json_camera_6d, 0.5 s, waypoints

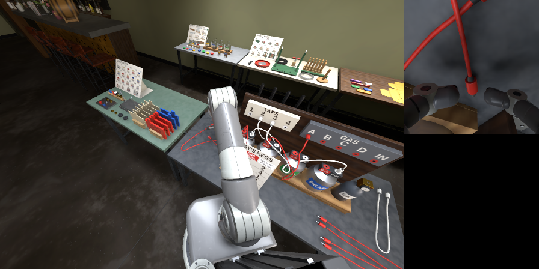R 175 21 1106, 31 62 72, 6 -77 64, 28, tips 0 -27 158, 30 125 157, 0 25 160, -30 125 157. Base. Camera 1669, 0 -64 -77
{"arm": {"position": [0.175, 0.021, 1.106], "rotation": [-0.949, 0.151, 0.276, 0.063, -0.768, 0.638], "gripper": 0.028, "thumb": [0.000, -0.027, 0.158], "index": [0.030, 0.125, 0.157], "middle": [0.000, 0.025, 0.160], "ring": [-0.030, 0.125, 0.157]}, "base": [0.000, 0.000, 0.000]}

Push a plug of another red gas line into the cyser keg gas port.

{"arm": {"position": [0.192, 0.048, 1.136], "rotation": [-0.963, 0.110, 0.245, 0.075, -0.768, 0.636], "gripper": 0.029, "thumb": [0.000, -0.027, 0.158], "index": [0.030, 0.124, 0.157], "middle": [0.000, 0.025, 0.160], "ring": [-0.030, 0.125, 0.156]}, "base": [0.000, 0.000, 0.000]}
